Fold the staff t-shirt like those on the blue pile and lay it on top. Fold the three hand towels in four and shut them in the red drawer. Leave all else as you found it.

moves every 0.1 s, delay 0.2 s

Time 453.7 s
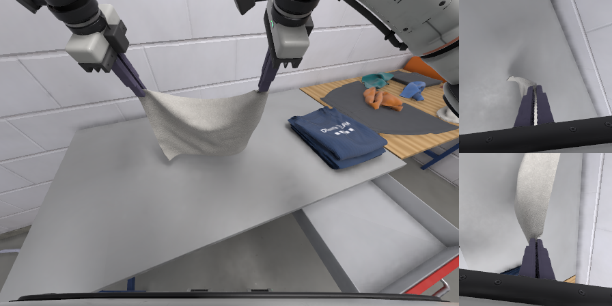C548 R523548359497590542494457590002e586520301 L434552359500592539502461592006e388512278 E500548

R497499508500503500500 L486493503502497500500
L493496502
R500500501
hold
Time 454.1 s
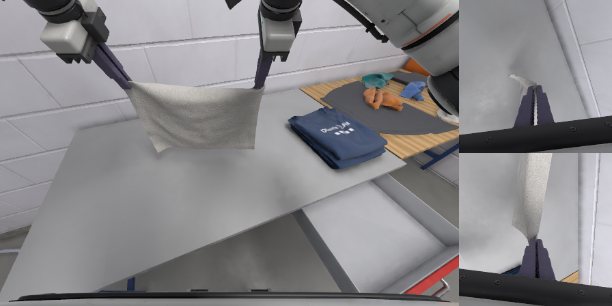C548 R521548362500591542498458591002e582519302 L428549361499591542498458591006e386512276 E500548

hold
hold
hold
hold
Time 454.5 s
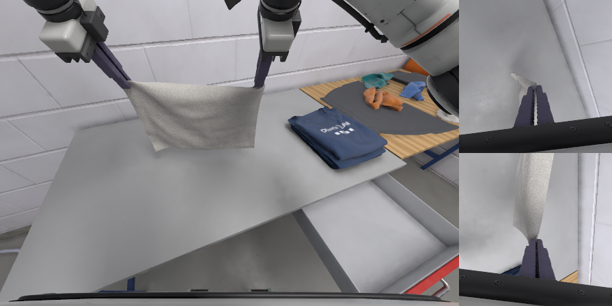C548 R521548362499590543498457590002e581519302 L428549361499591542498458591006e386512276 E500548

hold
hold
hold
hold
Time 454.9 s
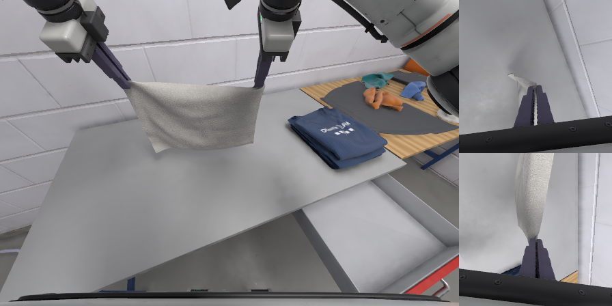C548 R521548362499591542498458591002e582519302 L428549361499591542498458591006e386512276 E500548

hold
hold
hold
hold
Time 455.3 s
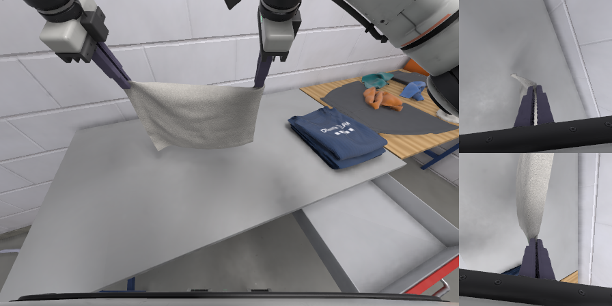C548 R521548362499591542498458591002e582519302 L428549361499591542498458591006e386512276 E500548

hold
hold
hold
hold
